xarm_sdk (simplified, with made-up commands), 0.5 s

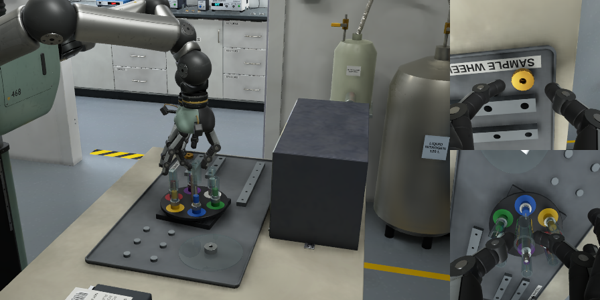R 620 -37 168, 0 0 -100, -87 -50 0, 18, tips 0 -19 144, 23 77 145, 0 16 146, -23 79 144. L 447 336 41, 0 0 -100, 12 99 0, 46, tips 0 33 144, 23 -102 129, 0 -31 146, -23 -102 129. Base. Camera 1036 -1081 670, -29 88 -38, 95 31 0
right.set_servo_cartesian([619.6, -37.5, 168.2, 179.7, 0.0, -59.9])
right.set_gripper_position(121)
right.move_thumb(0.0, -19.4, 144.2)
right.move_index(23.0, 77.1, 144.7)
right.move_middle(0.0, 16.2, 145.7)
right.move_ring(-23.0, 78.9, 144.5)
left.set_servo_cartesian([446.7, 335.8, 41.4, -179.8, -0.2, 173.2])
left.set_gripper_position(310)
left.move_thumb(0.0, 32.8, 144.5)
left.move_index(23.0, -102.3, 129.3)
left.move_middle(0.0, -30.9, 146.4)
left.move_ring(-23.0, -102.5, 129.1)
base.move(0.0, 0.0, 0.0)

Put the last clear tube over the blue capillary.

right.set_servo_cartesian([618.9, -39.8, 165.6, 179.7, 0.0, -59.9])
right.set_gripper_position(23)
right.move_thumb(0.0, -10.6, 141.3)
right.move_index(23.0, 77.2, 144.6)
right.move_middle(0.0, 4.2, 140.6)
right.move_ring(-23.0, 78.5, 144.6)
left.set_servo_cartesian([447.8, 333.5, 41.8, -179.8, -0.2, 173.2])
left.set_gripper_position(312)
left.move_thumb(0.0, 33.0, 144.4)
left.move_index(23.0, -102.8, 129.7)
left.move_middle(0.0, -31.0, 146.3)
left.move_ring(-23.0, -102.4, 129.2)
base.move(-0.1, 0.0, 0.0)
